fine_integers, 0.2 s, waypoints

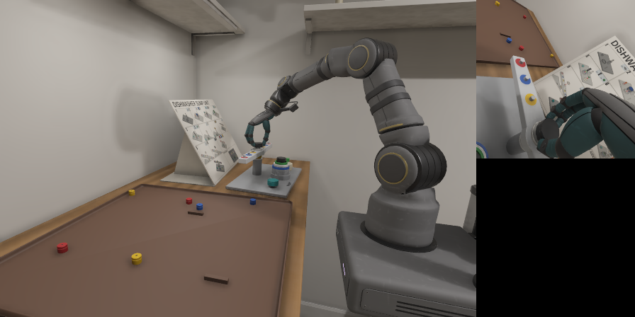R 440 -264 128, 0 0 -100, 88 48 0, 25, tips 12 19 104, 21 56 105, 5 56 105. Base. Camera 265 622 283, 26 -94 -23, -96 -27 3
43990,-26362,12752,-16063,-26949,6,2471,1202,1886,10426,2065,5623,10537,451,5612,10502,0,0,0

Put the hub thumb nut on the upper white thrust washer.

43902,-26241,12827,-22681,-21677,-17,1024,1534,3564,10029,1925,4760,10316,447,4927,10267,1,5,0
